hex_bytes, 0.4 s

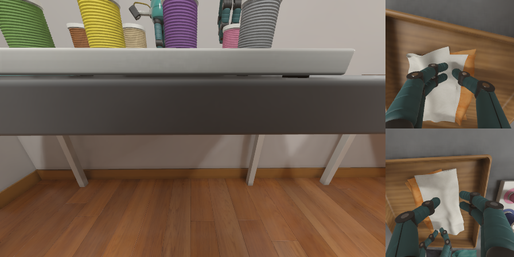R 83 -95 402, 1 100 5, 2 5 -100, 36, tips 0 -27 145, 12 26 146, -12 26 146. L -85 -37 451, 1 100 -4, -16 4 99, 7, tips 0 13 145, 12 -11 146, -12 -12 146. Base. Head 0 23. Camera 3, 0 39 92, 100 0 0

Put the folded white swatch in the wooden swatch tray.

800800800800800800B5E8008008008008008008008008007058017967D680B6EAC7F8008108008008008008007F0801800800800800800
